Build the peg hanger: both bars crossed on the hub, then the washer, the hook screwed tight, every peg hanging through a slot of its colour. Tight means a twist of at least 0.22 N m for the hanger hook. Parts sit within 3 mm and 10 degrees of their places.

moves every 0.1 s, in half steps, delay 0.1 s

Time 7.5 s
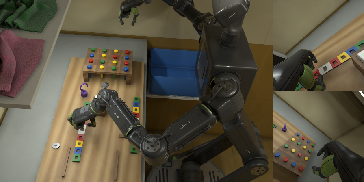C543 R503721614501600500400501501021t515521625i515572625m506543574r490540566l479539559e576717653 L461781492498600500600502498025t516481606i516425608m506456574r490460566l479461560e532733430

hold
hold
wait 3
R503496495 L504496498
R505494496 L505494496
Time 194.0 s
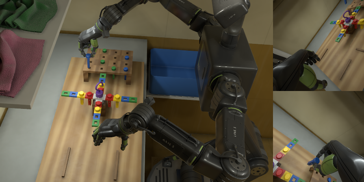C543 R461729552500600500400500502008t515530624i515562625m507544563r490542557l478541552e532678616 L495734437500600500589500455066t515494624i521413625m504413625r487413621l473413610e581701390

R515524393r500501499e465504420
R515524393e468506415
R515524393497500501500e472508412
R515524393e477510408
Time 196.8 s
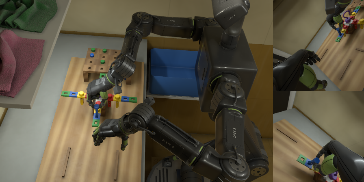C543 R475748496500600500400500502008t515530624i515562625m507545562r490543556l478542551e518697571 L495734437500600500589500455066t515494624i521413625m504413625r487413621l473413610e581702390

hold
R502512501
R502526501
R502542501e498544499
R502548501e499552497 Le498498499
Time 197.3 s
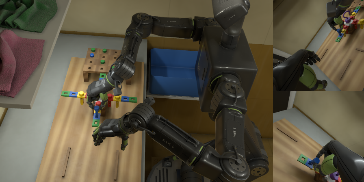C543 R475752496500600500400500502008t515530624i515562625m507545562r490543556l478542551e518701571 L495734437500600500589500455066t515494624i521413625m504413625r487413621l473413610e581702390

R502542501
R503528502
R503512502
hold
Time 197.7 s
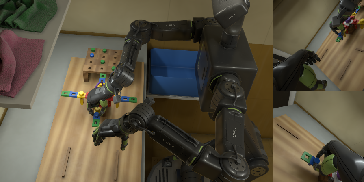C543 R475760496500600500400500502008t515530624i515562625m507545562r490543556l478542551e518706571 L495734437500600500589500455066t515494624i521413625m504413625r487413621l473413610e581702390

hold
Rt501510497i501490497
R502496501t500503499i500497499
R502494501t500499500i500501500
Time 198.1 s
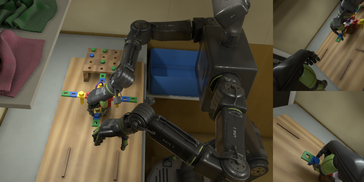C543 R475761496500600500400500502008t515530624i515562625m507545562r490543556l478542551e518707571 L495734437500600500589500455066t515494624i521413625m504413625r487413621l473413610e581702390

R502490504t500497500i500503500
R501480505t500495500i500505500
R501464510t500491500i500509500m500499505r500500503l501498502
R501440514t500494500m500499506r500499504l500499503
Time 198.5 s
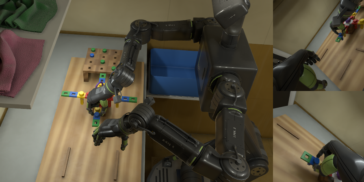C543 R475758496500600500400500502015t515526624i515567625m507545562r490543556l478542551e518705571 L495734437500600500589500455066t515494624i521413625m504413625r487413621l473413610e581702390

R501418519i500504500m500500506r500498507l501498506
R502408529m499500506r500499504l500500504e501450522
R507412543m499500505r500500504l500500502e503446534
R514428564m500499505r500500502l500500502
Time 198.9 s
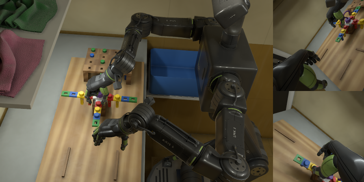C543 R475740501500600500400500502022t515521624i515572626m506544570r490541562l478540556e518695578 L495734437500600500589500455066t515494624i521413625m504413625r487413621l473413610e581702390

R522448582m500500502
R530478596m500500502r500500502
R535502601l500500501
R536520602r500500502l500500501
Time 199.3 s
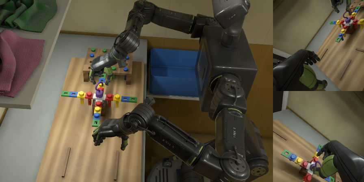C543 R480732519499600500400499502022t515521624i515572626m506544574r490541565l478540558e521693597 L495734437500600500589500455066t515494624i521413625m504413625r487413621l473413610e581702390

R537528600r500499501e531514594
R538530598
R538530598l501499501
R538530598
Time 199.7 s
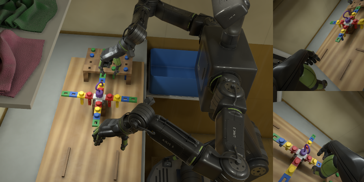C543 R488738541499600500400499502022t515521624i515572626m506544574r490540566l478540559e529697619 L495734437500600500589500455066t515494624i521413625m504413625r487413621l473413610e581702390

R540532599
R540530599
R539532596e580516581
R538538591e586514575
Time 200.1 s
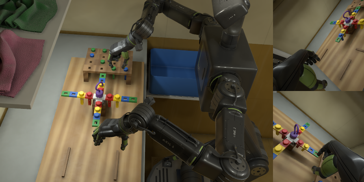C543 R496745562499600500400499502022t515521624i515572626m506544574r490540566l479539560e545702638 L495734437500600500589500455066t515494624i521413625m504413625r487413621l473413610e581702390

R534544582
R528556564499500497500
R521560544
R513554526
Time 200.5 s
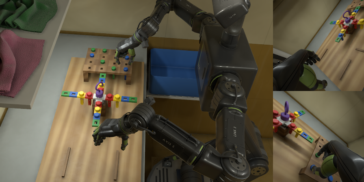C543 R502757578500600500400500502022t515521624i515572626m506544574r490540566l479539560e560707648 L495734437500600500589500455066t515494624i521413625m504413625r487413621l473413610e581702390

R506538513
R503520506
hold
hold
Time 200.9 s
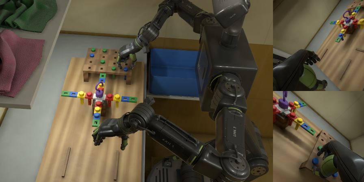C543 R503764581500600500400500502022t515521624i515572626m506544574r490540566l479539560e563709649 L495734437500600500589500455066t515494624i521413625m504413625r487413621l473413610e581702390

hold
R501500498t501505500i500495500
R501504498
R500504500i500495500
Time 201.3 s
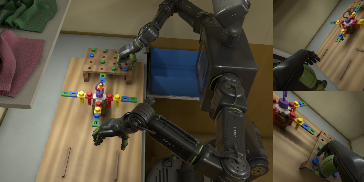C543 R503764580500600500400500502019t515523624i515570626m506544574r490540566l479539560e562709649 L495734437500600500589500455066t515494624i521413625m504413625r487413621l473413610e581702390

Rt500504500i500494500
Rt500504500i500494500
Ri500494500
Rt499504500i500494500
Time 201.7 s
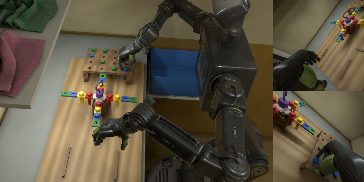C543 R503765580500600500400500502011t515528624i515564626m506544574r490540566l479539560e562710649 L495734437500600500589500455066t515494624i521413625m504413625r487413621l473413610e581702390

R502496501t500502500i500497499
R502482501t500506498i501493497m500500498r500500498l500500499
R502464501t502511497i502490496m500500497r500500497l500500497
R502438501t502512497i502489497l501500497
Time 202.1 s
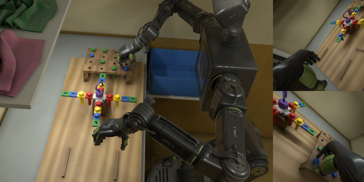C543 R503761580500600500400500502009t515529624i516561625m506544573r490540565l479539559e562708649 L495734437500600500589500455066t515494624i521413625m504413625r487413621l473413610e581702390

R502418501t501512497m500500497r500500497e499466502
R502404497t501512497i501489497m500500497r500500497l501501497e495460497 Le499498502
R502404489500502500500m500500497e483460490
R502418469500518500500t501512496m500500497r500500497
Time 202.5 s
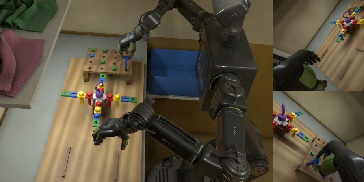C543 R503742579500600499400500503008t515529624i515561625m506544569r491540561l479540555e561701648 L495734437500600500589500455066t515494624i521413625m504413625r487413621l473413610e581701390

R502438448500538500500t501513496i502488496m500500497r500500497l500500498
R502464428500556500500m500500497l500500498e386456409
R504484412500568500500m500500497r499501498l500500498e381438378
R505494404500572500500e395420354
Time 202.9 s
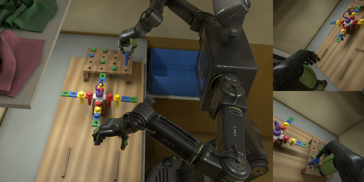C543 R503733564500600499408501540008t515530624i516561625m506544566r491540558l479540553e539690630 L495734437500600500589500455066t515494624i521413625m504413625r487413621l473413610e581701390

R506498402500572500500m500500497r499501499l500501499e419416343
R507502403500572500500e445422339
R506502402500574500500e466430338
R505502404499574502500m500501499r500501499l500501499e488440341
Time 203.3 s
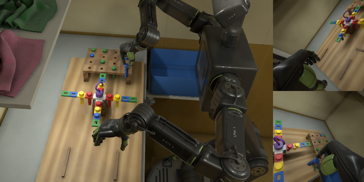C543 R504733545501600500437500578008t515530624i516561625m506544563r490541557l479541552e527677604 L495734436500600500589500455066t515494624i521413625m504413625r487413621l473413610e581701390

R505504406499572502500e504452348
R505512420499568502500e503490375
R504520437499564502500r500502499
R504530465497548501500
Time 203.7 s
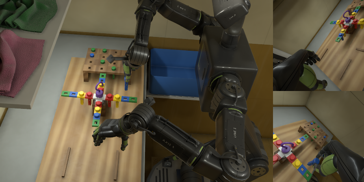C543 R505736525500600501485499599009t515530624i516561625m506545562r490542556l478542551e527668573 L495734436500600500589500455066t515494624i521413625m504413625r487413621l473413610e581702390

R502530489497532501500e496518467
R502518501497516501500e501502482
R503504502
R503498502500500500500
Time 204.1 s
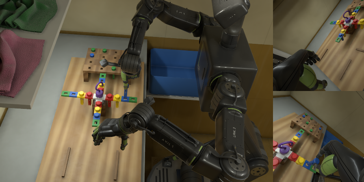C543 R505741522500600500507500600009t515530624i516561625m506545562r490543556l478542551e526672565 L495734437500600500589500455066t515494624i521413625m504413625r487413621l473413610e581701390

R502498501
hold
hold
hold
R502500504
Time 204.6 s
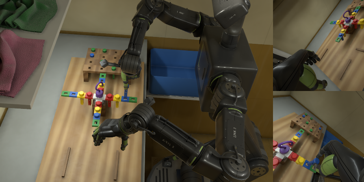C543 R505741522500600500507500600009t515530624i516561625m506545562r490543556l478542551e526672564 L495734437500600500589500455066t515494624i521413625m504413625r487413621l473413610e581702390

R502504501
R500508500
R501508503
R504508505
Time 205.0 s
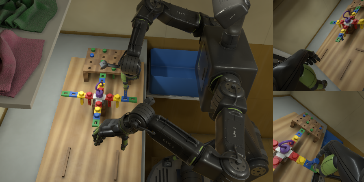C543 R505742522500600500506500600009t515530624i516561625m506545562r490543556l478542551e525673564 L495734437500600500589500455066t515494624i521413625m504413625r487413621l473413610e581702390

R506508506
R504506505
R503506502
R502506501
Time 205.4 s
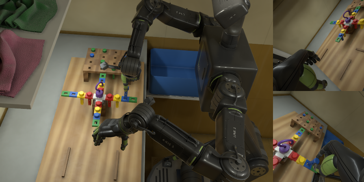C543 R505744522500600500507500600009t515530624i516561625m506545562r490543556l478542551e525673564 L495734437500600500589500455066t515494624i521413625m504413625r487413621l473413610e581702390

hold
R501500503
hold
hold
hold
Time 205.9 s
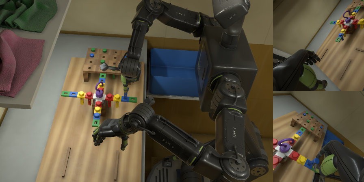C543 R505745522500600500507500600009t515530624i516561625m506545562r490543556l478542551e525673564 L495734437500600500589500455066t515494624i521413625m504413625r487413621l473413610e581702390

R503512502
R503528502
R502542504
R501548503
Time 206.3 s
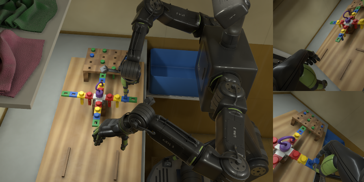C543 R505751522500600500507500600009t515530624i516561625m506545562r490543556l478542551e525674562 L495734437500600500589500455066t515494624i521413625m504413625r487413621l473413610e581702390

R502542501
R503528502
R503512502
R502502504
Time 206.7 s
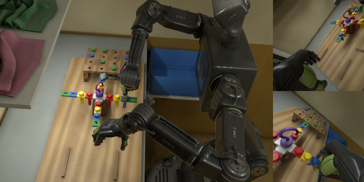C543 R505758522500600500507500600009t515530624i516561625m506545562r490543556l478542551e525675559 L495734437500600500589500455066t515494624i521413625m504413625r487413621l473413610e581702390

hold
hold
Rt501509497i501491497
R503496502t500503499i500497499
R503494502t500499500i500501500
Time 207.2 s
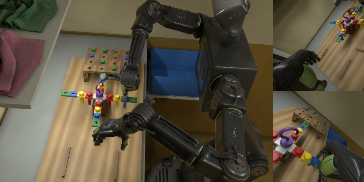C543 R505758522500600500507500600009t515529624i515561625m506545562r490543556l478542551e525675559 L495734437500600500589500455066t515494624i521413625m504413625r487413621l473413610e581702390

R503492502t500497500i500503500
R500480507t500495500i500505500
R498466515500498500500t500491500i500511500m500499505r500498504l500500503e497494521
R495460536500488500500t500495500i500508500m500499504r500499503l500499503e491496552
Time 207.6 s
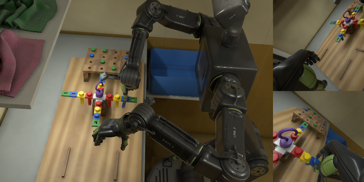C543 R505755523500600500506500600015t515525624i515565625m506545563r490543556l478542551e525674562 L495734437500600500589500455066t515494624i521413625m504413625r487413621l473413610e581701390

R494462563500476500500m500498508r500498507l501498506e489496579
R495482589500462500500m500499507r500500504l500499504e497490597
R497506606500452500500m500500506r500500504l500500503
R498518612501448498500r500500502l500500502
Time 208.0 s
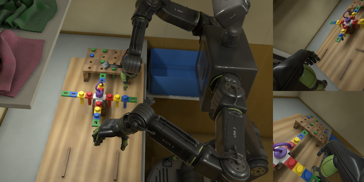C543 R503750538500600500484500599021t515521624i515572625m506543572r490541562l478540557e525672583 L495734437500600500589500455066t515494624i521413625m504413625r487413621l473413610e581702390

R501518611501446498500m500500502r500500502
R502518609500442500500
R503516608500440500500r500500502l501500501
R505516607501436498500r500499501e566528646
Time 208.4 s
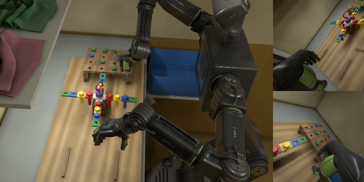C543 R502754559500600500450500587022t515521624i515572625m506543574r490541564l478540558e530671603 L495734437500600500589500455066t515494624i521413625m504413625r487413621l473413610e581702390

R506516605500432500500r500499501e589550655
R507518608500428500500l500499501
R509516609502428501500
R509514600502430501500e660580615
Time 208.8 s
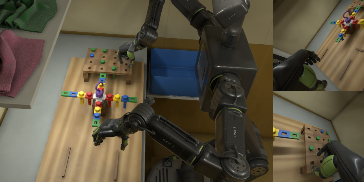C543 R503758583501600499414501551021t515521624i515572625m506543574r490540566l479540559e549679636 L495734437500600500589500455066t515494624i521413625m504413625r487413621l473413610e581701390

R507514589502436501500e649584581
R501516570502452501500e609570547
R500516544502470501500e565548523
R501512522
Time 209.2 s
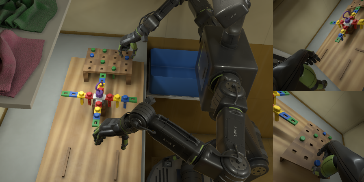C543 R504762603500600500400500505021t515521624i515572625m506543574r490540566l479539560e582697655 L495734437500600500589500455066t515494624i521413625m504413625r487413621l473413610e581701390

R500504507500496500500
hold
hold
hold
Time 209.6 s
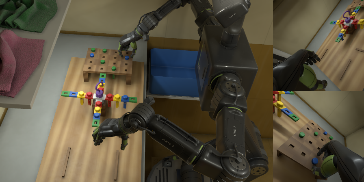C543 R503764605500600500400500501021t515521624i515572625m506543574r490540566l479539560e583698656 L495734437500600500589500455066t515494624i521413625m504413625r487413621l473413610e581701390

hold
hold
R501498498
hold
R503498499
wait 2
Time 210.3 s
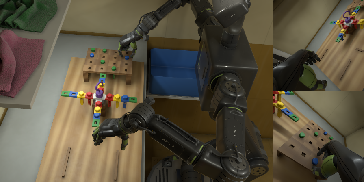C543 R504763604500600500400500501021t515521624i515572625m506543574r490540566l479539560e583698656 L495734437500600500589500455066t515494624i521413625m504413625r487413621l473413610e581701390

R503504499t500504501i500495500
R501510498
Rt500504500
Rt500505500i500495500
Rt500506500i500495500
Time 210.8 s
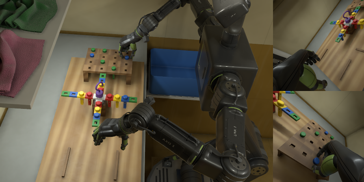C543 R503765604500600500400500501016t515524625i516568625m506543574r490540566l479539560e582698656 L495734437500600500589500455066t515494624i521413625m504413625r487413621l473413610e581701390

Ri500495500
Rt500505500i500495500
R502496501t500501500
R502484501t500505498i500495498l500500499
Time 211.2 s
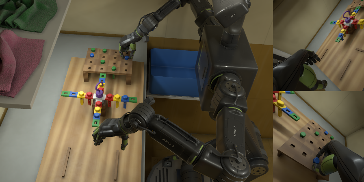C543 R503765604500600500400500501009t515529625i515564626m506543574r490540566l479539560e582698656 L495734437500600500589500455066t515494624i521413625m504413625r487413621l473413610e581701390

R502464501t500510497i501490497m500500497r500500497l501500498e510512503
R502438501t501515496i502488496l501500497
R502418501t501514496m500500497r500500497
R499404497i502487496m500500497r500500497l501500497
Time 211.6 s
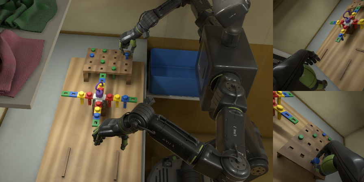C543 R503758604500600500400500502008t515530624i515562625m507543572r490540564l479539558e584699656 L495734437500600500589500455066t515494624i521413625m504413625r487413621l473413610e581701390

R494404490m500500497r500500497
R482418467m500500497r500500497l501501498
R469438441m500500497r500500497l500500498e432438475
R455470421e411438463
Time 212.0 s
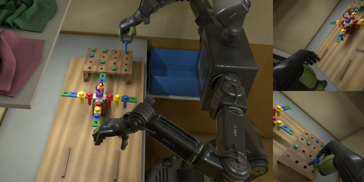C543 R501737599500600499400500501007t515531624i515562625m507543568r490540560l480539555e576690653 L495734437500600500589500455066t515494624i521413625m504413625r487413621l473413610e581701390

R451498409m500500497r500501497l500500498e402448453
R451514405e399456442
R451516405m500500497l500501499e403464435
R454516404e407474428
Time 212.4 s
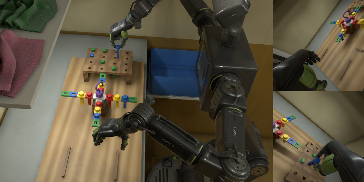C543 R490736579501600500400501501007t515531624i515562625m507544565r491541557l479539552e555680641 L495734437500600500589500455066t515494624i521413625m504413625r487413621l473413610e581701390

R455514405m500501498r499501499l500501499e415482423
R457510411e425488422
R462510418e436496426
R470514444e456502447
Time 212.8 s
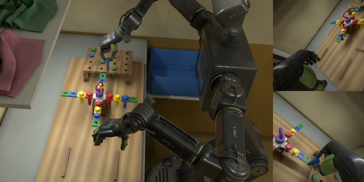C543 R481739561501600500400501501008t515531624i515562625m507544563r490541557l479540552e541677628 L495734437500600500589500455066t515494624i521413625m504413625r487413621l473413610e581701390

R481518473r500502499l500501499
R491512495
hold
hold
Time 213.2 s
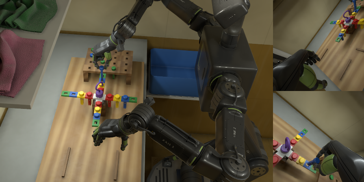C543 R475743553501600500400501501008t515531624i515562625m507545563r490543556l478541551e535678620 L495734437500600500589500455066t515494624i521413625m504413625r487413621l473413610e581702390

hold
hold
R504502500
R504506500
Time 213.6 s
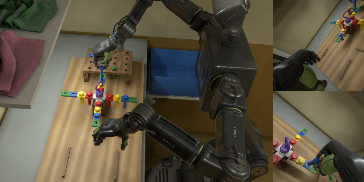C543 R476743553500600500400500501008t515531624i515562625m507545563r490543556l478542551e535678620 L495734437500600500589500455066t515494624i521413625m504413625r487413621l473413610e581702390

R503508502
R501508505
R501508505
R501508503
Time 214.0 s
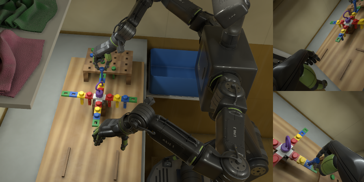C543 R476745553500600500400500501008t515531624i515562625m507545563r490543556l478542551e534680620 L495734437500600500589500455066t515494624i521413625m504413625r487413621l473413610e581702390

R502506501
R502506501
R503504502
R503502502
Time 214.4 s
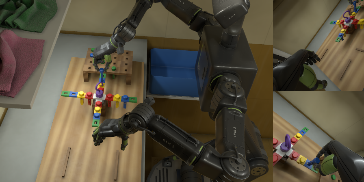C543 R476747553500600500400500501008t515531624i515562625m507545563r490543556l478542551e534681620 L495734437500600500589500455066t515494624i521413625m504413625r487413621l473413610e581702390

hold
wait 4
R501496503
hold
R502498504
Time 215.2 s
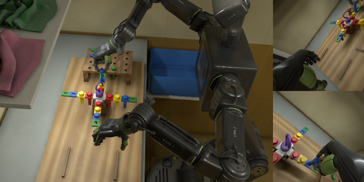C543 R476747553500600500400500501008t515531624i515562625m507545563r490543556l478542551e534681620 L495734437500600500589500455066t515494624i521413625m504413625r487413621l473413610e581702390

hold
hold
R503512502
R503528502
R503542502
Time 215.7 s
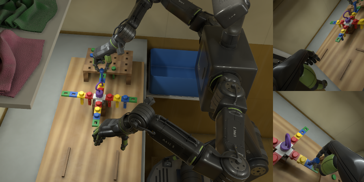C543 R476748553500600500400500501008t515531624i515562625m507545563r490543556l478542550e534681620 L495734437500600500589500455066t515494624i521413625m504413625r487413621l473413610e581702390

R503550502e490520494
R504544500
R503528499
R502512501
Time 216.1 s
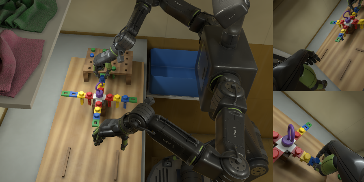C543 R476758553500600500400500501008t515531624i515562625m507545563r490543556l478542550e532686619 L495734437500600500589500455066t515494624i521413625m504413625r487413621l473413610e581702390

hold
hold
Rt501509498i502490497
R502496504t500503499i500497499
R502494504t500499500i500501500
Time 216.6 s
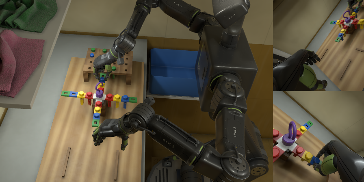C543 R476760553500600500400500502008t515530624i516562625m507545563r490543556l478542550e532687619 L495734437500600500589500455066t515494624i521413625m504413625r487413621l473413610e581702390

R501492503t500497500i499503500
R499484509t500495500i500505500
R495476520t500491500i500510500m500501503r500498504l500499503
R488476541503502499500t500494500i500507500m500499504
